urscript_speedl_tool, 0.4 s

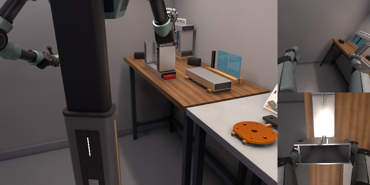R 169 318 1549, -7 98 19, 94 0 34, 101, tips 0 -58 146, 12 61 148, -12 60 148. L -473 329 1433, 15 20 97, 94 -34 -7, 126, tips 0 75 145, 12 -74 147, -12 -74 147. Base. Camera 1386, -1 37 93, 100 4 0

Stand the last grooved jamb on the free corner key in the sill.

speedl(in_tool([0.000, 0.000, 0.010, 0.00, 0.00, 0.00]), a=5) # right
rq_move(80) # right
set_thumb([0.000, -0.067, 0.008]) # right
set_index([0.000, 0.057, 0.003]) # right
set_middle([0.000, 0.050, 0.001]) # right
speedl(in_tool([0.000, 0.000, 0.000, 0.00, 0.00, 0.00]), a=5) # left
rq_move(0) # left
set_thumb([0.000, 0.000, 0.000]) # left
set_index([0.000, 0.000, 0.000]) # left
set_middle([0.000, 0.000, 0.000]) # left
set_base([0.000, 0.000, 0.000])
